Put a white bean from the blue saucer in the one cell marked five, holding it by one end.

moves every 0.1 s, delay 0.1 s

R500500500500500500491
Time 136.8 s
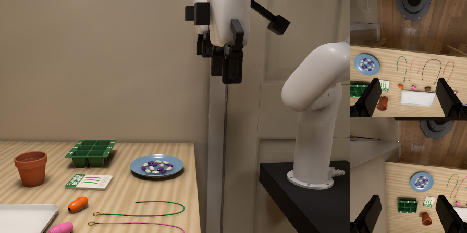C514 R520513473500600500508500400089e613473428 L521518392500600500508500400089e594465315

R498500498500499499500
R496501495500497498484
R491504489501493496500
R486507483501490494490
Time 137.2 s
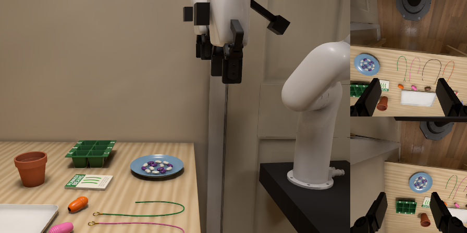C514 R519513471502600500511500401071e612472429 L522518392500600500508500400089e594465315

R482512478501487492500
R479518475502484490490
R477524472504481489500
R477527473505481490490
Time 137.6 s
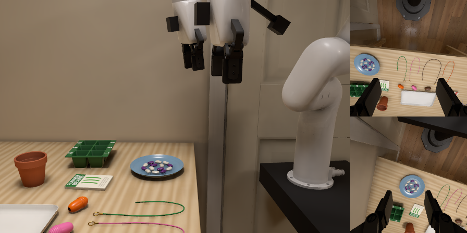C514 R510520461515599505532500405054e606468436 L521518392500600500508500400089e594465315

R478531473505481490500
R479535474506481489491
R481535476507480490500e446498576
R481535478507480492490e435512576
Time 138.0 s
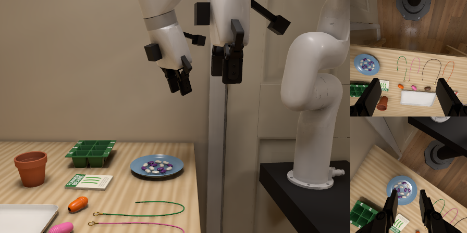C514 R501533450528594519558499418037e590463453 L521518392500600500508500400089e594465315

R482540479508481493500e434524548
R484544480509481493490e440528520
R488544485509482494500
R491541490508485495496
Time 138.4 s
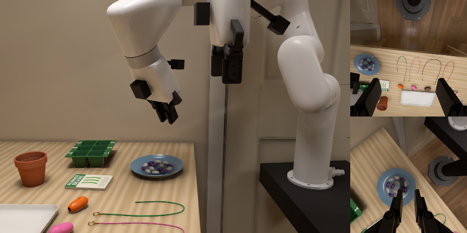C514 R494550441530588537578499438019e563471476 L521518392500600500508500400089e594465315

R494537493507487496500
R496533497505490497500
R499526500504493499500e487510499
R500520503503495499500
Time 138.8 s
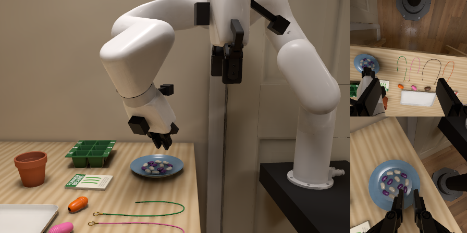C514 R491564439528583549587499451016e550479473 L521518392500600500508500400089e594465315

R501513502
R501508501501499500500
R501506502
hold
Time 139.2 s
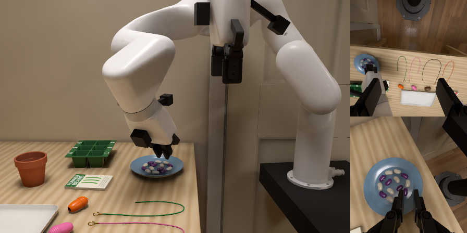C514 R492570439527581553589500455016e547482473 L521518392500600500508500400089e594465315

R500501501
hold
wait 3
R503503506
R506506512
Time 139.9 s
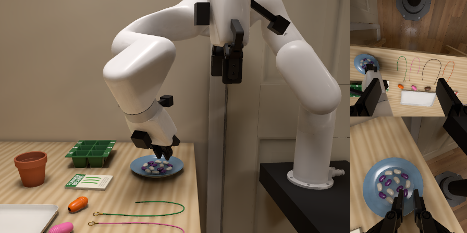C514 R492571440526581553589500455016e547482473 L521518392500600500508500400089e594465315

R508511516
R508514515
R506514513
R504514511
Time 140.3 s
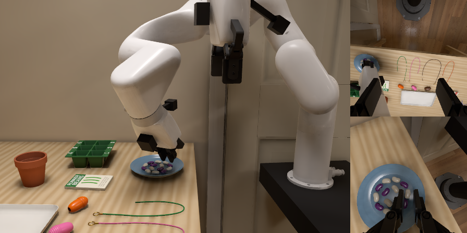C514 R495575446526581553589500455016e550480476 L521518392500600500508500400089e594465315

R503512506e499503507
R500500501
hold
hold
hold
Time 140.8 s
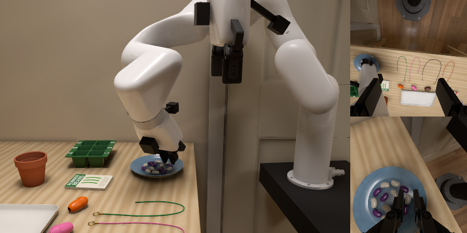C514 R495577447526581553589500455016e551480477 L521518392500600500508500400089e594465315

hold
Re502498495
Re506492486
R500500499e510489479
Re511489477
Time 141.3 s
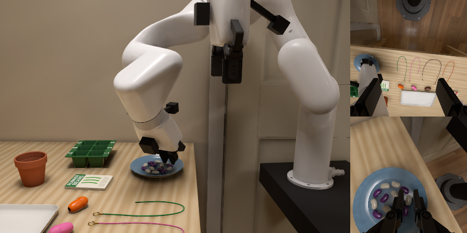C514 R495577447527581553589500455016e552478474 L521518392500600500508500400089e594465315

Re511491479
Re508493484
hold
hold
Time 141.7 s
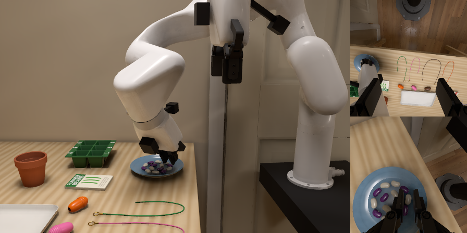C514 R495577447527581553589500455016e556474465 L521518392500600500508500400089e594465315

hold
hold
R501503502
R502507505
R502509505500501500500
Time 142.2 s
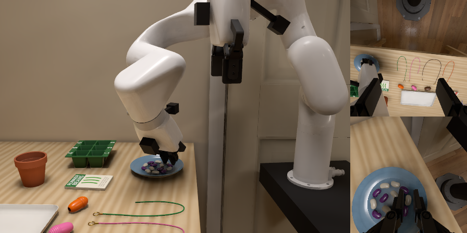C514 R496578448527581553589500455016e556474465 L521518392500600500508500400089e594465315

R502508503
R502506501
R501504501
hold
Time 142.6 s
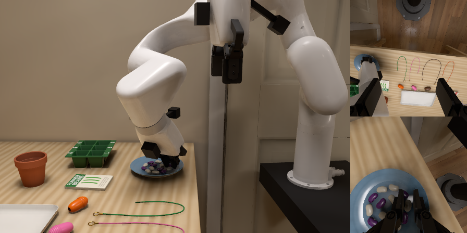C514 R496581449527581552589500454016e556475466 L522518392500600500508500400089e594465315

R500501500
hold
R500500500500500500493
hold
hold
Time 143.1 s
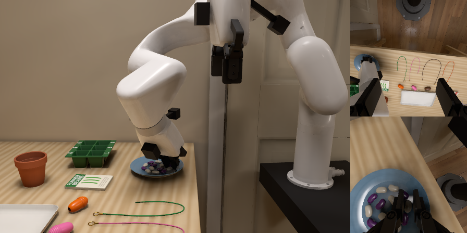C514 R496581449527581552589500454016e555475466 L521518392500600500508500400089e594465315

hold
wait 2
R499494500
R497486501
R489476503500498500500
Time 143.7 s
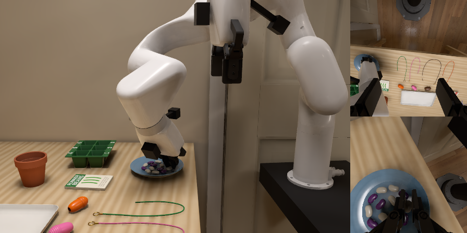C514 R496581449527581553589500454010e556475466 L521518392500600500508500400089e594465315

R480471507501497499500
R467472511502494499500
R457477515503491499500
R451483517503490499500
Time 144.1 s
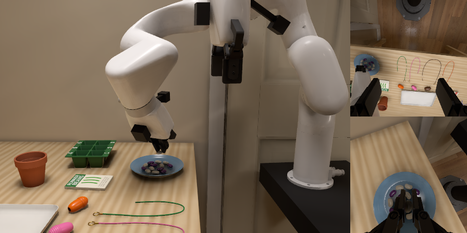C514 R487569452524580555591500459010e556474465 L522518392500600500508500400089e594465315

R448489517503489499500
R448496517504488499500e473524499
R448500517504488499500e474526498
R448504518504488500500e475527496
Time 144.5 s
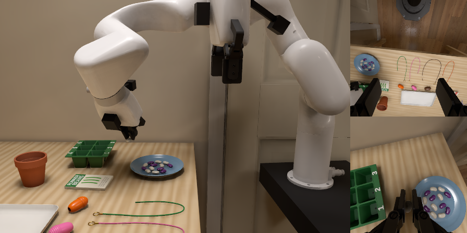C514 R465564459516577561597500475010e546483465 L522518392500600500508500400089e594465315

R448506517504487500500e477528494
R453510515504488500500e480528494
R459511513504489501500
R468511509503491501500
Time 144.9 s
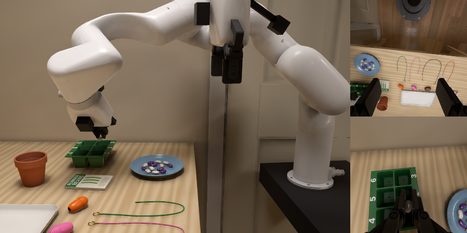C514 R444566467507574567600499491010e536495462 L521518392500600500508500400089e594465315

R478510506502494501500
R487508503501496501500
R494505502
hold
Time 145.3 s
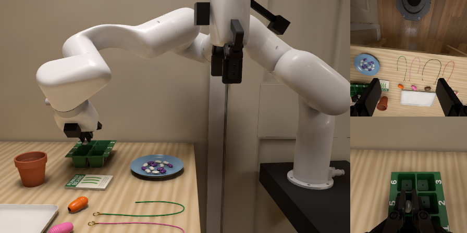C514 R434570470500572570600499500009e532502461 L521518392500600500508500400089e594465315

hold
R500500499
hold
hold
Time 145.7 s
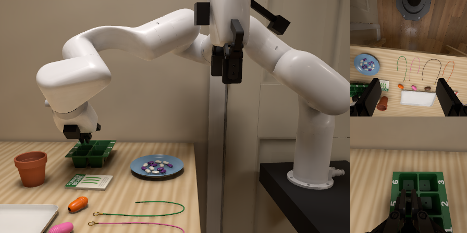C514 R433570470499572570600500501009e531502461 L521518392500600500508500400089e594465315

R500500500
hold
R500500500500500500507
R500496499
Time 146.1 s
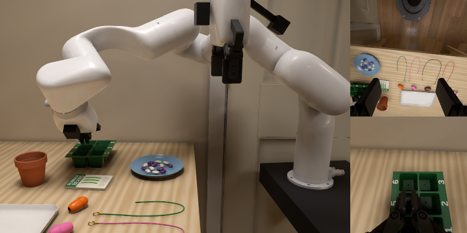C514 R433570470499572570600500501009e531502461 L521518392500600500508500400089e594465315

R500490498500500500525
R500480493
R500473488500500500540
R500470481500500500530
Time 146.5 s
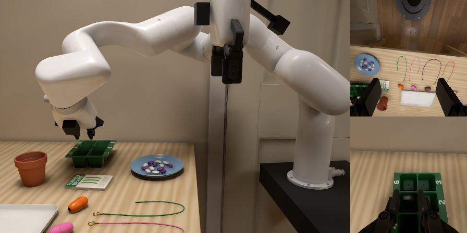C514 R433566469499572570600500501035e532501460 L521518392500600500508500400089e594465315

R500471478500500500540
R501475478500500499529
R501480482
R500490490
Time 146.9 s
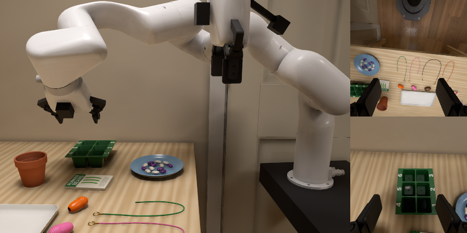C514 R433553459499572569600500501089e533502453 L522518392500600500508500400089e594465315

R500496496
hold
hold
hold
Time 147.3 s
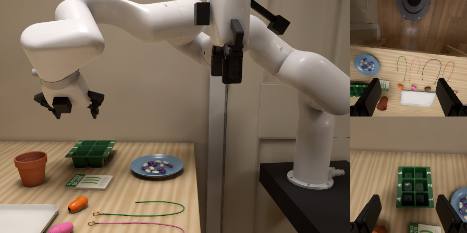C514 R433550457500572569600500501089e532504450 L521518392500600500508500400089e594465315

hold
hold
hold
hold
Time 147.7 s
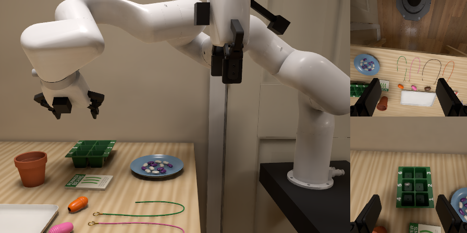C514 R433550457500572569600500501089e532504450 L521518392500600500508500400089e594465315

hold
hold
hold
hold
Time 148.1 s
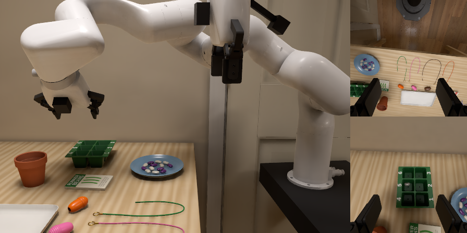C514 R433550457500572569600500501089e532504450 L521518392500600500508500400089e594465315

done
